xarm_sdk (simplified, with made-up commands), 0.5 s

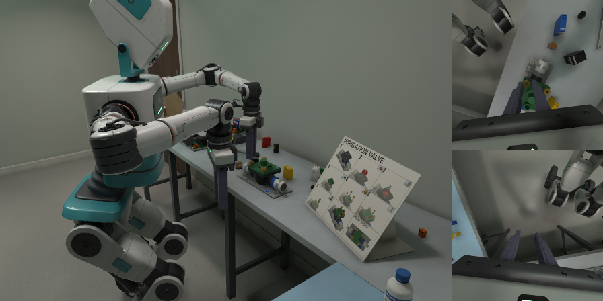R 345 -311 147, 0 0 -100, -17 99 0, 39. L 481 83 122, 0 0 -100, 47 88 0, 25. Base. Camera 324 -1125 616, 4 93 -36, 100 -5 -2
right.set_servo_cartesian([345.2, -310.6, 146.9, -180.0, 0.2, -170.3])
right.set_gripper_position(260)
left.set_servo_cartesian([480.7, 83.2, 122.5, 179.7, 0.1, 151.7])
left.set_gripper_position(169)
base.move(0.0, 0.0, 0.0)

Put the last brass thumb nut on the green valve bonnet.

right.set_servo_cartesian([345.1, -310.5, 147.1, -179.9, 0.2, -170.3])
left.set_servo_cartesian([475.2, 164.7, 192.4, 179.8, 0.4, 163.5])
left.set_gripper_position(268)
